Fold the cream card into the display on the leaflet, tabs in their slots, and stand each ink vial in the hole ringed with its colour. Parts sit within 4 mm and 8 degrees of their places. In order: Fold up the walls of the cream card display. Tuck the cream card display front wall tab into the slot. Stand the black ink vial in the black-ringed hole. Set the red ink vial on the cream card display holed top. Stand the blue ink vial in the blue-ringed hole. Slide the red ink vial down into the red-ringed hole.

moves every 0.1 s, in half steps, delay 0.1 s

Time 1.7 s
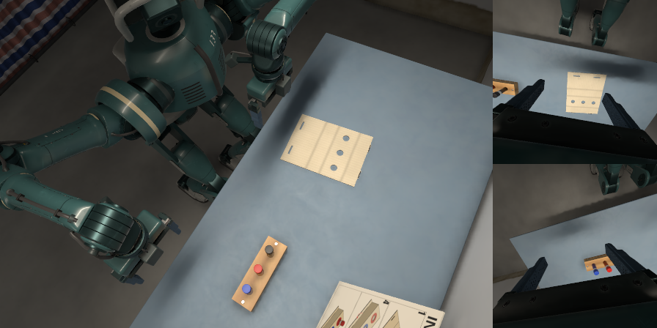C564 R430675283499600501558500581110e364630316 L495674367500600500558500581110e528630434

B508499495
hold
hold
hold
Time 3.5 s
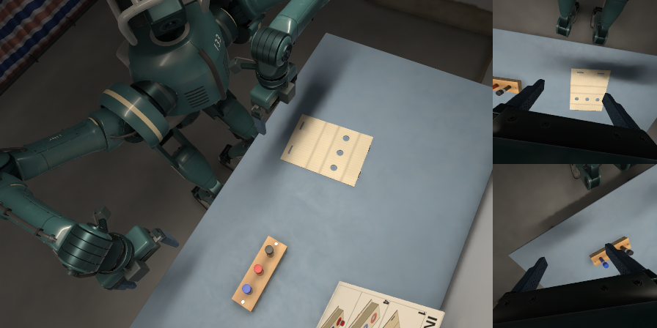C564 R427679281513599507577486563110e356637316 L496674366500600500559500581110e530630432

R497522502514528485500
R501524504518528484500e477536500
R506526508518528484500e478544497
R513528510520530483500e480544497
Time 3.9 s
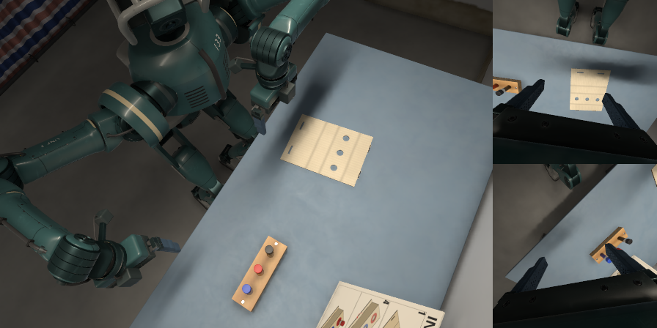C564 R427685282527595514585470543110e351645317 L496674366500600500559500581110e530630432

R520526513522530483500e484546495
R524526515525528484500e487548492
R532526519525526484500e491546492
R538524521526526485500e497544490
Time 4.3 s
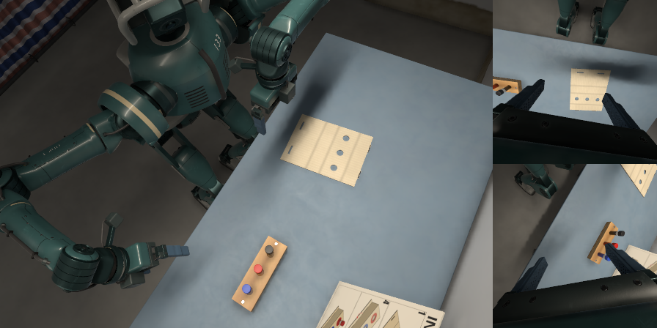C564 R432690286543588522587453517110e348654315 L496674366500600500559500581110e530630432

R544520525530524487500e502546486
R549516528532522489500e507546482
R555510534532520489500e510546480
R558506537531518492500e514540479
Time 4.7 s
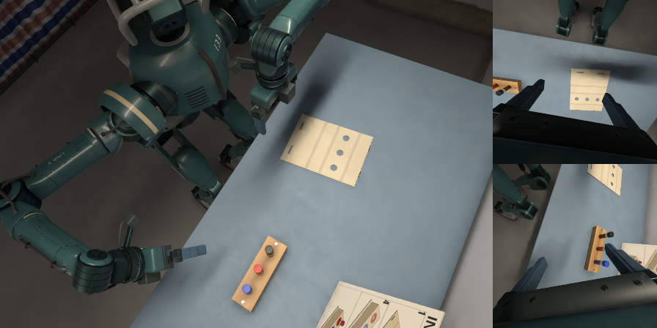C564 R443694292555577533583445490110e349664312 L496674366500600500559500581110e530630432

R557504540531514494500e520530477
R558502541532512496500e522524476
R558496544530512497500e526518475
R556492545528512501500e528514477
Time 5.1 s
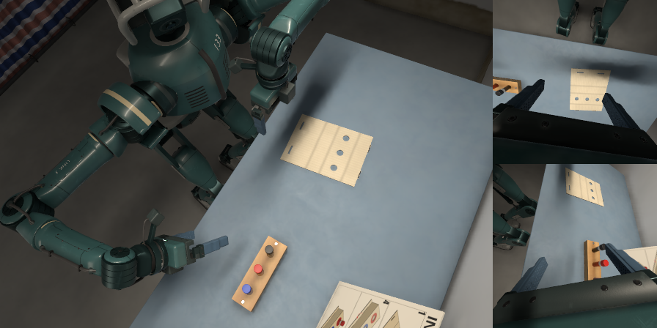C564 R456694301561566544579448469110e354670307 L496674366500600500559500581110e530630432

R553488548528510504500e530508477
R549488546526508505500
R544488545525508506500
R541488544523508510500e531500482
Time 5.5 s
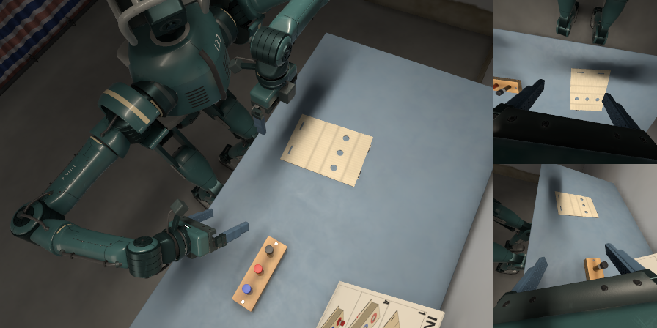C564 R466692311561559552579459454110e361671302 L496674366500600500559500581110e530630432

R537488542521508512500e528482484 Le500496500
R532488539517510512500e524476489
R530486540518512514500e524470489 Le498500501
R530488540518512517500e524470489
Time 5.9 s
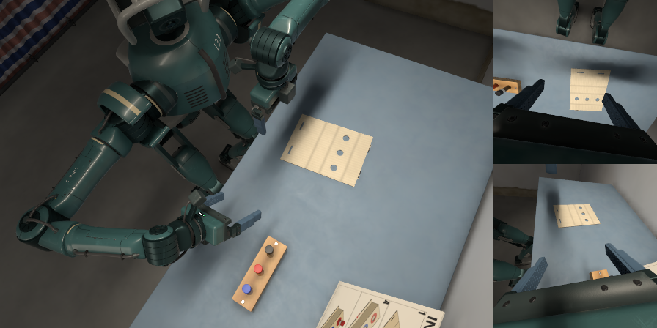C564 R473689319560558556579471445110e366668299 L496674366500600500559500581110e530630432

R524490535518512517500e520470493
R516492525514510515500e516472495
R512494519510510513500e513472498
R510496517508510511500e512476499
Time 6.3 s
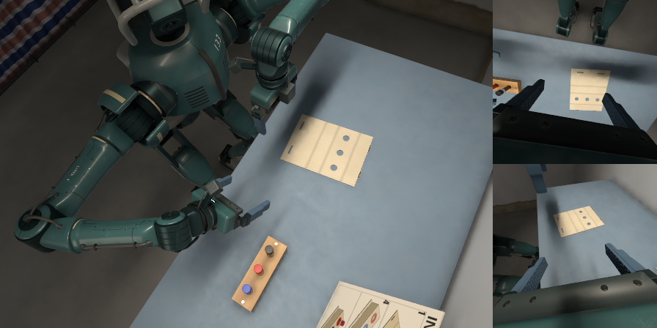C564 R477688325558559557576487436110e370662298 L496674366500600500559500581110e529630432

R508496514507510510500e506478501
R506498511506510511500e506480501
R505498506504510509500e504482502
R504498505505508506500e502482503
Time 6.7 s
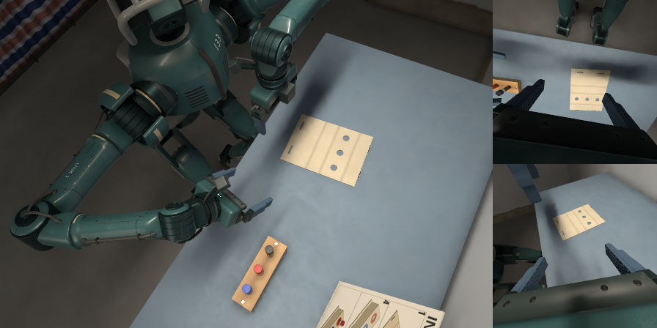C564 R478687327557561555571496430110e372657298 L496674366500600500559500581110e530630432

R502498503504506505500
R501498504504504505500
R500500503502504503500
hold
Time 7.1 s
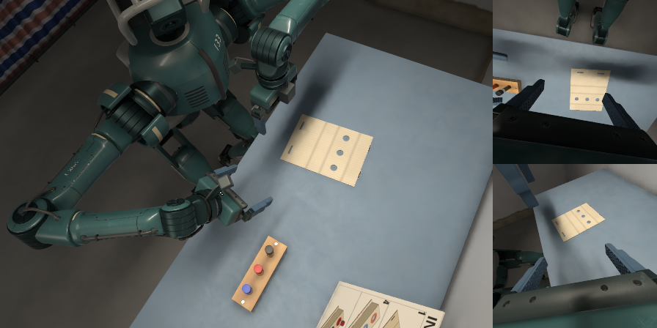C564 R479687328558561554569500427110e372656298 L496674366500600500559500581110e530630432

R500500500
hold
hold
R511506512498500501491 L528512494500484500500
R523514520498500501482 L556524488497468500500
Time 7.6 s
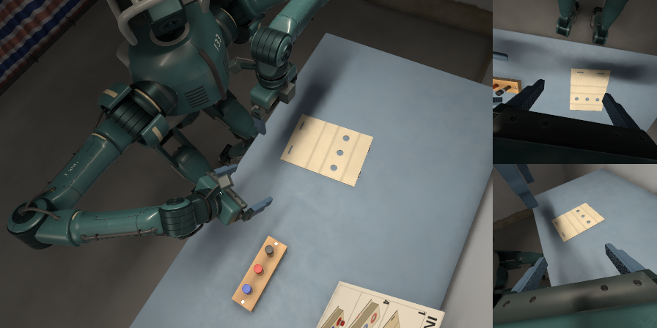C564 R479687329558562554568500427109e373655298 L498675365500600500556500583110e530631433

R529516526e530494490 L569530486497462500500
R526516525500500500483e529502488 L568528484497462500500
R525516526e530500490 L566526485500462500500
R526516525502500499491e531498492 L569528486500460500497
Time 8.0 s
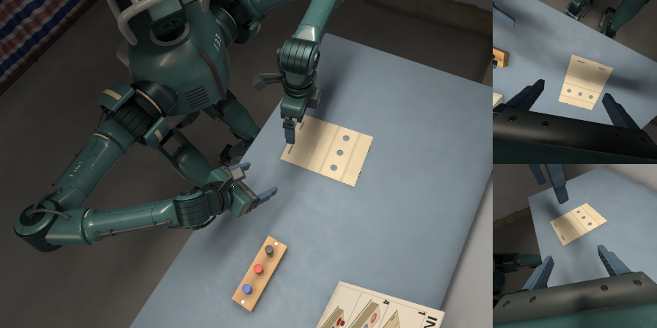C564 R485691334557562554569500427083e379654296 L512681362500600499530501595110e533634435

R526516525e531502492 L568528484497462500500
R526514525500500500491e533502490 L566528485496462498497
R526514525 L566528485497462500500
R526516525500500500491 L568526484499462498500
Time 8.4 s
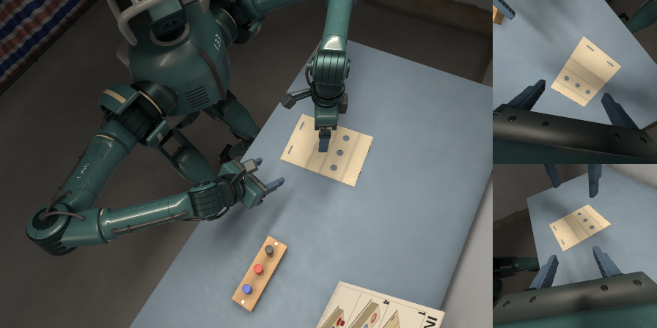C564 R491694340557562554569500427066e386653294 L527687359501600497501503600107e535638435

R526516525 L566528485499462498500
R525516526500500500491 L566528485497462500500
R526514525 L568528487497462500497
R526516525500500500491 L566528485499462498500
